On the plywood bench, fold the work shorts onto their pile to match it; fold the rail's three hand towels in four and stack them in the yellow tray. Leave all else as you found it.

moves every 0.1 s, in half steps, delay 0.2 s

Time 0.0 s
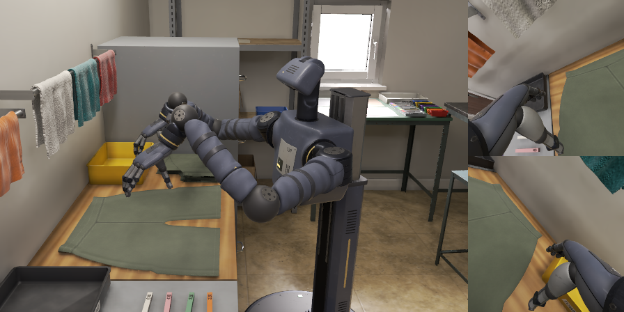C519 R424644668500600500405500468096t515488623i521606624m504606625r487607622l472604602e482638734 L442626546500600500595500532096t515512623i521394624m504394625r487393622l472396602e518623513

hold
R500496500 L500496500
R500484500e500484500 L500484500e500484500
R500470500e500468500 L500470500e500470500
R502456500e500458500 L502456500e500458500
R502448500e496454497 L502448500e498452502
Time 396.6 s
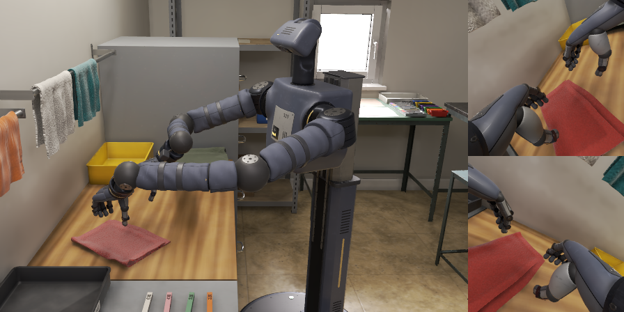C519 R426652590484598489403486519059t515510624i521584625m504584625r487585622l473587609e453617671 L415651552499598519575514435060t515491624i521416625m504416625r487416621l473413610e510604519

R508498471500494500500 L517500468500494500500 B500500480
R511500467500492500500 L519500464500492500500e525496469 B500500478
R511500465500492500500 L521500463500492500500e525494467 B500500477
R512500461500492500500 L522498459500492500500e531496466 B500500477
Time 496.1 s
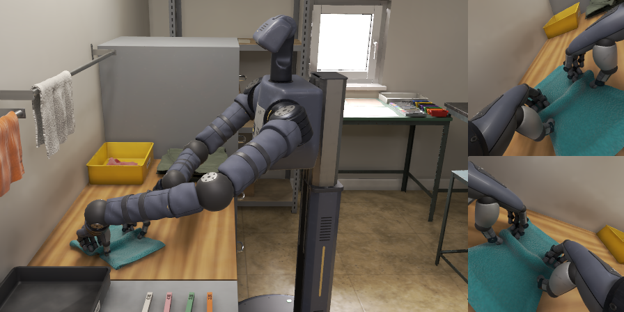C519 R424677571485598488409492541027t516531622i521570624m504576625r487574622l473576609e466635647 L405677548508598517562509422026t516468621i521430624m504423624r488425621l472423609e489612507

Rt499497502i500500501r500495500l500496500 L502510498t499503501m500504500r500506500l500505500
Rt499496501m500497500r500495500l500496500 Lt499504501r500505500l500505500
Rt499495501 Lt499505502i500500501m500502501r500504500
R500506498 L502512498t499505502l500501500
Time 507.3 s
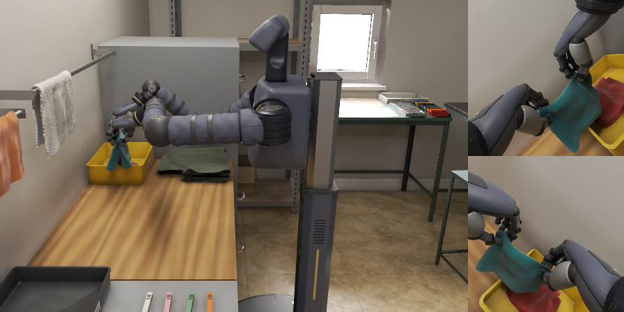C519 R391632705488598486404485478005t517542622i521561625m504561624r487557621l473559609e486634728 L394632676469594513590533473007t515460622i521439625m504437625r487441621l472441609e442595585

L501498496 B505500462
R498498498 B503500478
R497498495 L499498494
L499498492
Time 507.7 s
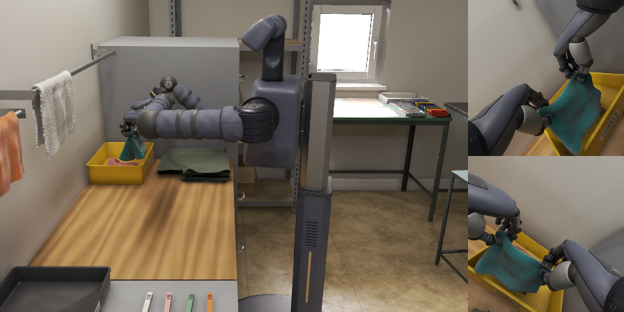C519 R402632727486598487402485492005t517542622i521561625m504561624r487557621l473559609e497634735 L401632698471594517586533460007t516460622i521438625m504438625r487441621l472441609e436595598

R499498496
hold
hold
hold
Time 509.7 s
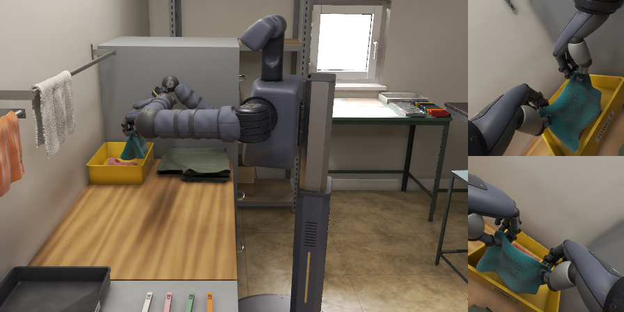C519 R401632727486598488402485492005t517541622i521561625m504561624r487557621l473559609e497634735 L401632697471594517585533460007t516460622i521438625m504438625r487441621l472441609e436595598

hold
hold
hold
hold
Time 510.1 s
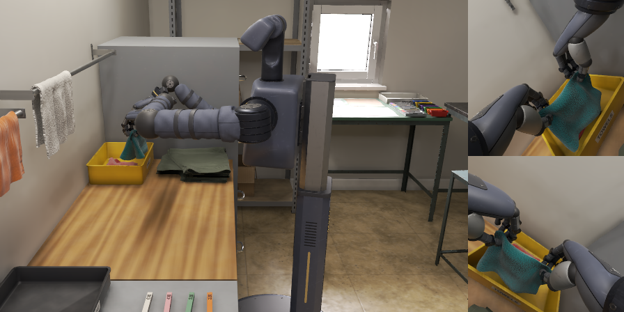C519 R401632727486598488402485492005t517541622i521561625m504561624r487557621l473559609e497634735 L401632697471594517585533460007t516460622i521438625m504438625r487441621l472441609e436595598

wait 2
R495506503 L498506502
R491514505 L493514505
R487524508500500498500 L489524507500502500500
R487532508 L489530509
R489536507502500498500 L493534505
R493538505 L497536504500502498500
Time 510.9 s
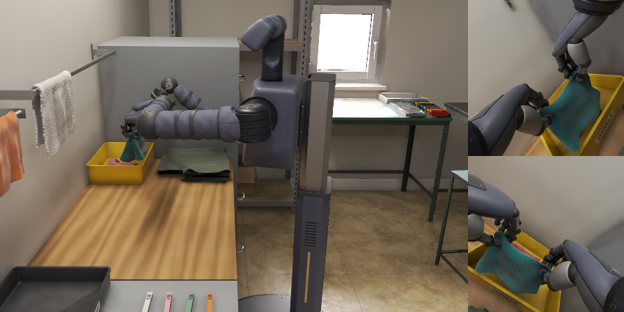C519 R399636728486598488401485492005t517541622i521561625m504561624r487557621l473559609e496635734 L399636699472594517585533459007t516460622i521438625m504438625r487441621l472441609e436597599

R500538502 L502538502
R506538501 L504540499
R506538501 L506540499e504518503
R504536501 L504536499e504516503
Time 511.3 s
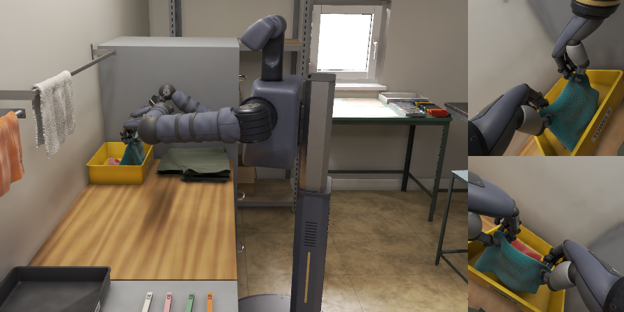C519 R398644729487598488401486492005t517541622i521561625m504561624r487557621l473559609e498638733 L399644700473595517585532459007t516460622i521438625m504438625r487441621l472441609e437602599

R494532501 L494532499500500502500e504514503
R484528500500500502500 L482528499502500502500e504512503
R472524500 L472526498502500502500
R466522499500500502500 L466522497502500502500
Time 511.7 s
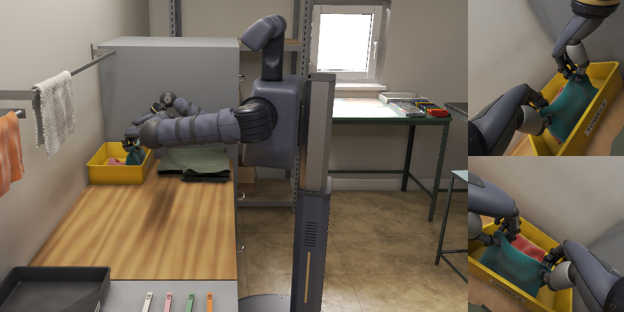C519 R398651729487598488401486492005t517541622i521561625m504561624r487557621l473559609e500640732 L398651700472594518585533459007t516460622i521438625m504438625r487441621l472441609e438605600

R464520499499500504500 L464520497501500504500
R466518499 L464518499
R466516499501502504500 L466518499502500502500
R465516501501502504500 L466516499502500502500e509526505
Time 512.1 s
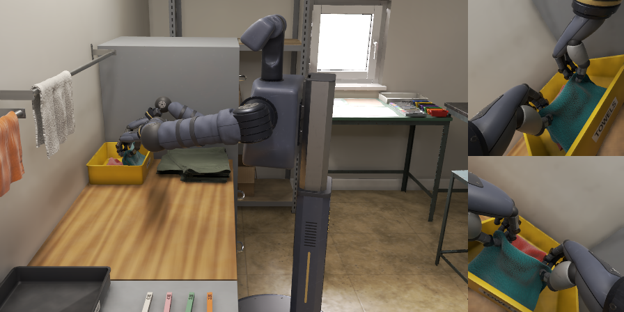C519 R391656729485598488402484492005t517541622i521561625m504561624r487557621l473559609e495639729 L391656699470594518584535459007t516460622i521438626m504438625r487441621l472441609e439607601

R466518499499500504500 L466516497501500504500
R468518499499500504500 L466520497
R468518499 L466518499501500504500
R470522500501500504500 L468520499
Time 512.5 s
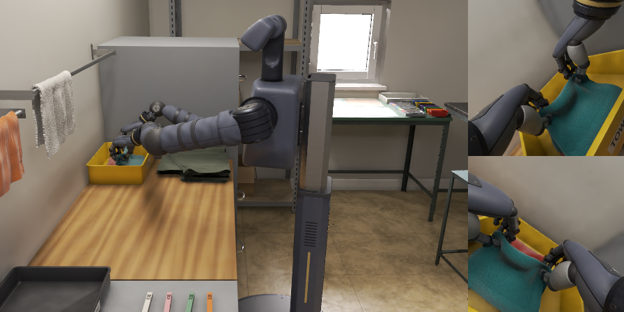C519 R383660729483598488402482492005t517542622i521561625m504561624r487557621l473559609e490637725 L384660699468593519584537459007t516460622i521438626m504437625r487441621l472441609e441611603

R470522500 L468522499499500504500
R470522500499502504500 L470522500
R476518501499502504500 L476518499
R484514500 L482512497
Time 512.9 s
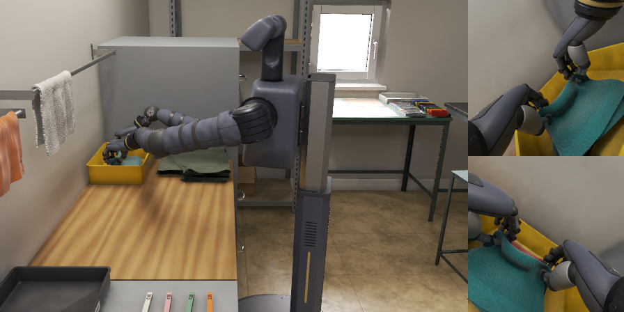C519 R377665729480597488402479492005t517542622i521561625m504562624r487557621l473559609e485635722 L377665699467592519583539459007t516460622i521438626m504437625r487441621l472441609e443613607

R492506501 L490506499500500502500
hold
hold
hold
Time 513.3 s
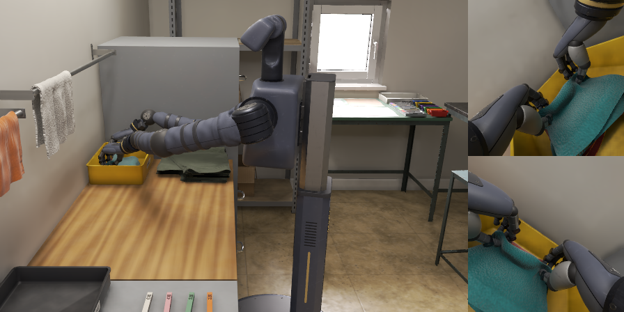C519 R373667729479597488403478493005t517542622i521561625m504562624r487557621l473559609e483634721 L374667699466592519582539459007t516460622i521438626m504437625r487441621l472441609e445614609

R498498500t500508497i500491497l500501500 L498500500t500492497i499509497
R496496499t499499500i500496499m500501500r500504500l500504500 L496498499t500499500i500504498m500501499r500497500l500496500
R494496501t498490502i500502500m500503501r500508500l500507500 L492494499t499509502i500499500m500498500r500494501l500492500
R492496501t498487503i500504500m500504501r500508500l500508500 L490492499t499512502i500497500m500497500r500494501l500492500
R492494499t498484502i500508500m500506500r500508500l500508500 L492494499t499515502i500494500m500494500r500493500l500491500
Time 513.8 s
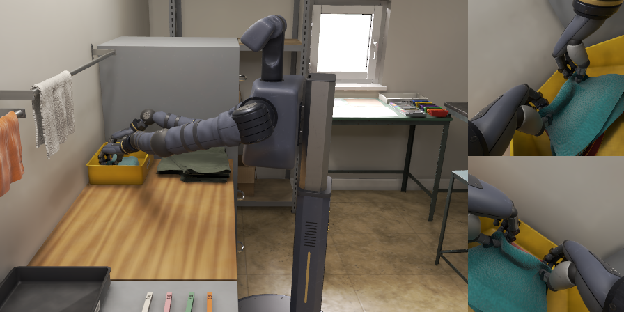C519 R373667729479597488403478493007t517540622i521561625m504562625r487559621l473561609e483633721 L373667699466592519582539459009t516461622i521437625m504437625r487439621l472439609e445614609

R492492499t499489501i500505500m500503500r500504500l500504500 L494494501t499511501i500496500m500497500r500497500l500496500
R490488499t500492500i500506500m500505500r500506500l500506500 L492488501t499512500i500494500m500495500r500495500l500494500
R488478498500500502500t500498500i500502500m500503500r500503500l500503500 L490478501i500497500m500498500l500497500
R490458499t501498500i500503500m500504500r500504500l500505500 L490456501t499509500i500496500m500496500r500495500l500496500
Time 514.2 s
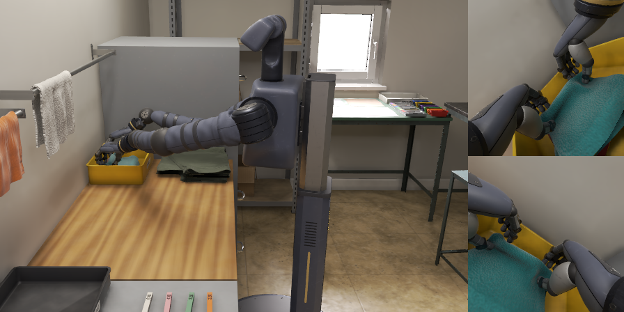C519 R371665729479597488403478493028t514524624i521568625m504568625r487568621l473569609e481631720 L371665699466592519582539459028t515475625i521432626m504432625r487432622l472430609e445613610

R494436501501500504500t500498500i500503500m500503500r500503500 L492436499502498502500t500502500i500497500m500497500r500496500l500497500
R502426500501500506500r500503500l500503500 L501428496501498504500t500498500e479464477
R512430498501500508500t500498500i500502500m500502500r500502500l500502500 L511430493501498504500m500498500l500498500e478466471
R519438497503502510500 L519438491501498504500i500499500e478470467
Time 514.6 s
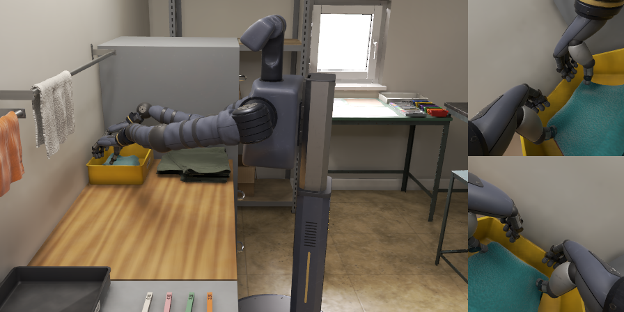C519 R369655729477597488403476493036t515522624i521572625m504572625r487573621l472575609e480628722 L369655699465591519582540460041t515483624i521427626m504428625r487427622l472425609e442607607

R525446495504504513500t500498500i500501500m500502500r500501500l500501500 L526446488501498506500i500499500m500498500r500499500l500498500
R534450491502504512500i500501500m500501500r500501500 L535450481501498506500
R540452487503502510500i500502500m500501500r500502500l500501500 L542452474501498506500t500501500i500499500r500498500
R547456484503502510500i500501500r500501500 L549454469501498506500
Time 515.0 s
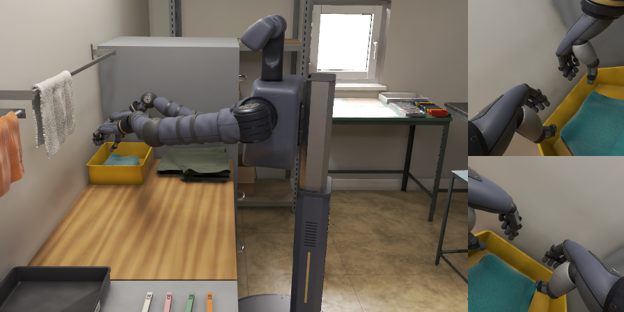C519 R373642728469594491405468494039t515520624i521574625m504574625r487574621l472576609e485633725 L374642697461590520581544462040t515481624i521426626m504426625r487426622l472423609e437602599

R547458482502504512500t500499500i500501500m500501500r500501500l500502500 L551458467501498504500i500499500m500499500l500499500
R547462482503504510500l500501500 L551462467501498504500
R547466482503502510500i500501500m500501500r500501500l500501500 L549464467501498504500t500501500i500499500l500499500e489482462
R545468484503502508500 L549468467501498504500
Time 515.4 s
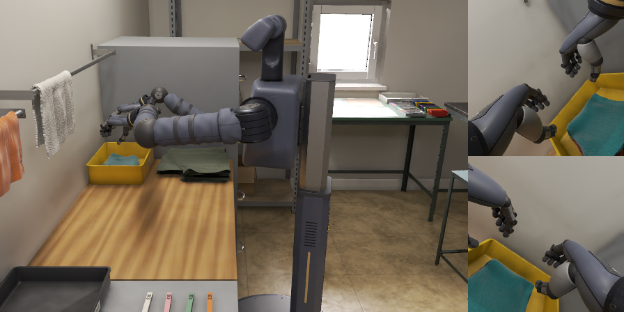C519 R383633725460592494408460496041t515519624i521575625m504575625r487576621l472578610e493638728 L384633690456588520580548464042t515481624i521425626m504425625r487424622l472422609e434600589

R545468482503502508500t500499500 L549470467501498504500r500499500l500499500
R545470480503500508500 L549470465502498502500
R545474480503500508500 L548472462502498502500
R538480485501502506500 L539480467
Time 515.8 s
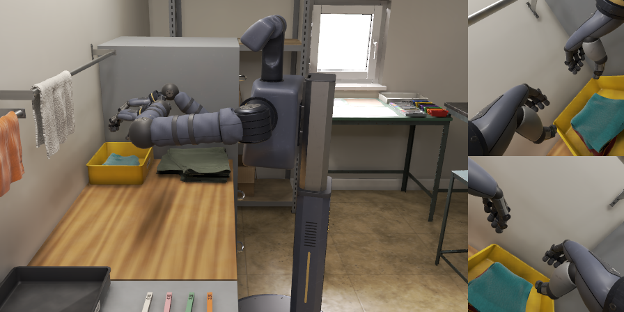C519 R392626721454589497411454496043t515518624i521576625m504576625r487576621l472578610e500643729 L394626683453586521578552465043t515482624i521424626m504424625r487424622l472422609e433598582

R528486488501500504500 L529486478500500502500e498488486
R513494494500500502500 L516494490
R504498499
R500502500500500500500 L500502500
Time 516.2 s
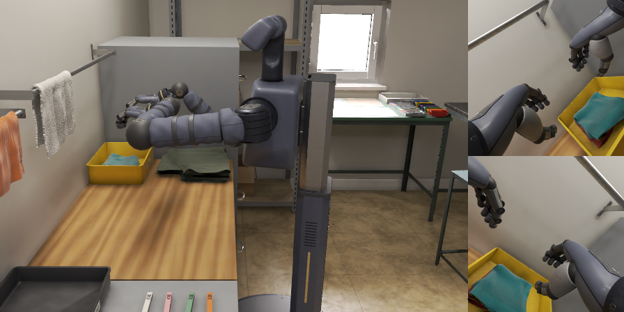C519 R399622718450587498414450496043t514518624i521576625m504576625r487576621l472578610e503644730 L402622677451585521578553466043t515482624i521424626m504424625r487423622l472421609e432597578

hold
hold
B498500507
B495500518
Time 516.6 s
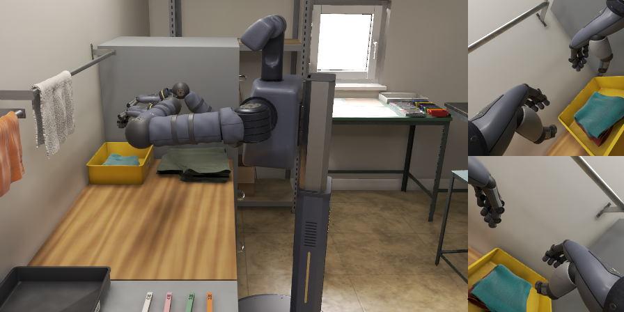C519 R399622718450586498414449496043t514518624i521576625m504576625r487576621l472578610e504645730 L402622677451585521578553466043t515482624i521424626m504424625r487423622l472421609e432596578

R500498498 L500500498 B492500533
R501496494 L501498494 B489500546
B487499557
R499498496 L501500496500498500500 B484499566
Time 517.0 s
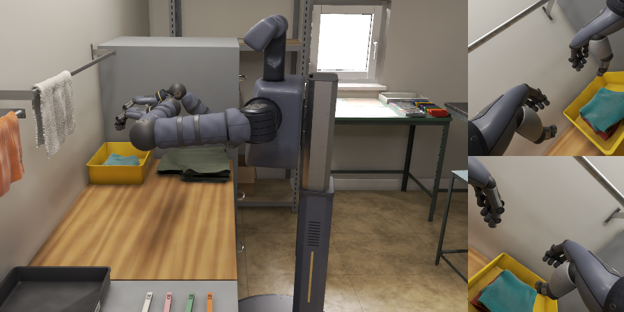C519 R395622705450586494414450489043t514518624i521576625m504576625r487576621l472578610e498645725 L401622664450585517580553473043t515482624i521424626m504424625r487423622l472421609e439596568

L500500498 B483499571
R502500498 B481499575
R502500498 L502498498 B481499578
B481499578
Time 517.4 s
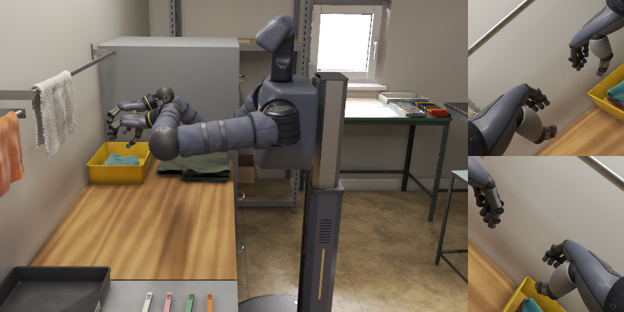C519 R388622672452586484418450472043t514518624i521576625m504576625r487576621l472578610e485644713 L403622633448585506584553490043t515482624i521424626m504424625r487423622l472421609e460596547

B482499574
B483499568
B485499560
L499500504 B488499550
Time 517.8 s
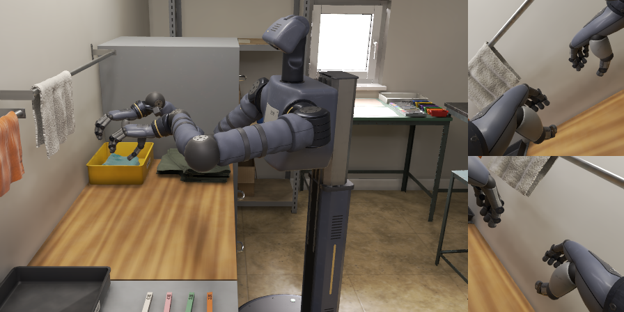C519 R390622636457586474426450455043t514518624i521576625m504576625r487576621l472578610e475645697 L412622601447585494584553509043t515482624i521424626m504424625r487423622l472421609e487596529

R499500504 B491499538
B494499525
L497500504 B497500511
R499500506 L497500506500502500500
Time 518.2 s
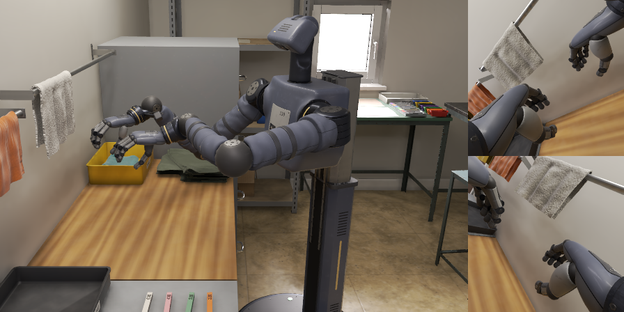C519 R394622616460586469432450446043t514518624i521576625m504576625r487576621l472578610e471645687 L420622584448585488583553519043t515482624i521424626m504424625r487423622l472421609e502596523

hold
hold
hold
hold
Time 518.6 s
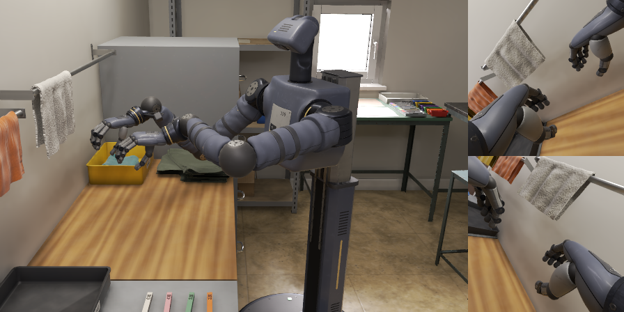C519 R393622617460586469433450446043t514518624i521576625m504576625r487576621l472578610e471645687 L420622585448585488583553519043t515482624i521424626m504424625r487423622l472421609e503596523

R500496500 L500496500
R500486500e500486500 L500486500e500486500
R500468500e500468500 L500468500e500468500
R502456500e500456500 L502456500e500456500
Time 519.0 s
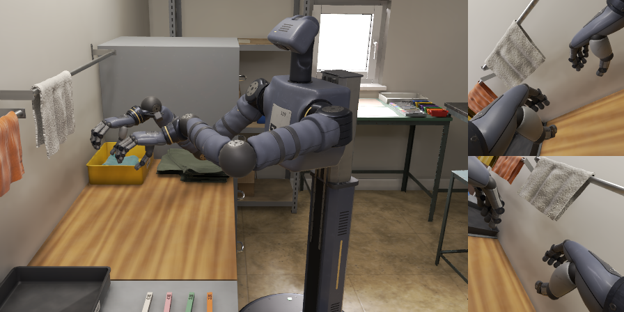C519 R393620617461586469432450446043t514518624i521576625m504576625r487576621l472578610e471643687 L420621585449585488583553519043t515482624i521424626m504424625r487423622l472421609e503595523

R502454500e500456500 L502454500e500456500
R502462500e502460500 L502462500e500462500
R500478500e502474500 L500478500e500476500
hold
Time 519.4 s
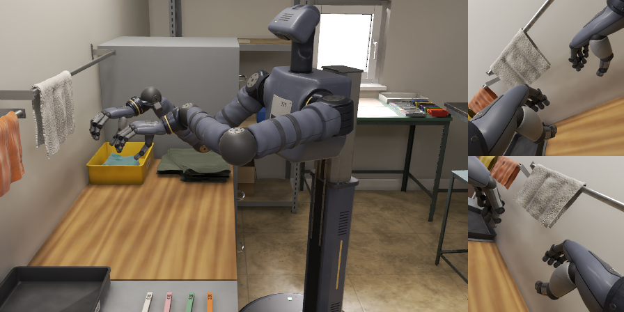C519 R394611617460586469433450446043t514518624i521576625m504576625r487576621l472578610e471634688 L420611585448585488583553519043t515482624i521424626m504424625r487423622l472421609e503586523

hold
hold
hold
hold
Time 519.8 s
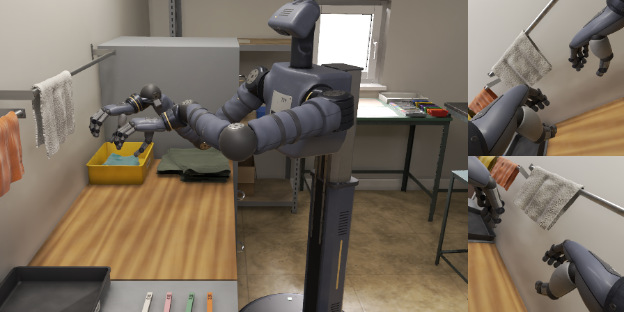C519 R394611616461586469433450446043t514518624i521576625m504576625r487576621l472578610e471633688 L420611585448585488583553519043t515482624i521424626m504424625r487423622l472421609e503585523

R513482492500504502500 L500482484500504500500
R527466482500506502500m500501500r500501500l500501500 L499466464500506502500t500501500i500499500m500499500
R541446469497510504500 L501446437500510502500
R548434462497512504500 L502434426500514502500e549466436
R544428462497514504500 L501426421501514504500e556460435
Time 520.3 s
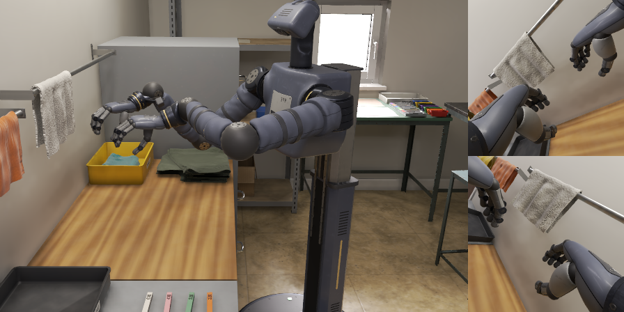C519 R397606614459586470431449448043t514518624i521576625m504576625r487577621l472579610e470633684 L420606580448585490583553516044t515482624i521424626m504424625r487423622l472421609e507582516

R536428463497514506500 L498428427501514504500e552462443
R527430465497514506500 L495430433499514504500
R521428467497514504500 L495430437499514504500
R517430466497516504500 L494430441499514504500
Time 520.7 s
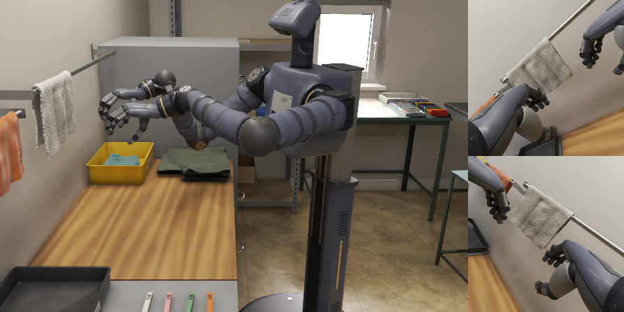C519 R405591606452583472429445457044t514518624i521576625m504577625r487577621l472579610e464628672 L420591564445583496583555507045t515483624i521423626m503423625r487423622l472421609e518574504

R513432465497516504500t501499500i500501500 L494430445499516504500e538466475
R509432467497514504500 L493432451500516502500e531464482
R504432470497514506500t500498500i500502500m500501500r500501500l500501500e471440460 L490434456500514502500t500501500i500499500m501499500r501499500l500499500e524466487
R500432472497512508500i500501500e469434475 L487432464501512506500e515470494
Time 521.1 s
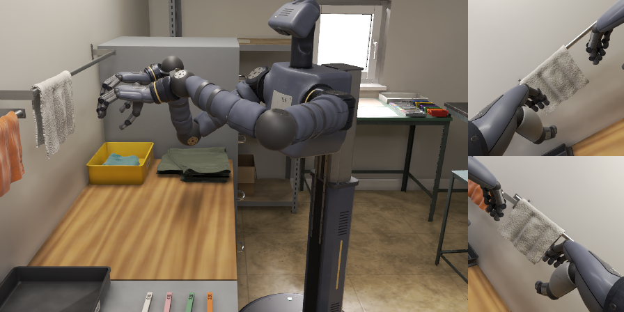C519 R409576599447582476426442466044t515517624i521576625m504577625r487577621l472579610e457617659 L418576552442582501582558498045t515483624i521423626m503423625r487423622l472421609e526567499

R493430475497510508500t500498500i500502500m500502500r500502500l500502500e469428488 L480430467501510508500t500502500i500498500m500498500r500497500l500497500
R481426475497508510500e474426484 L466424469501506510500l500498500
R469422475496508512500t500497500i500503500m500503500r500503500l500503500e478426485 L450422471502504512500t500503500i500497500m500497500r500497500l500497500
R455424474496508512500t500498500i500502500m500502500e482428487 L433426474502506512500m500498500
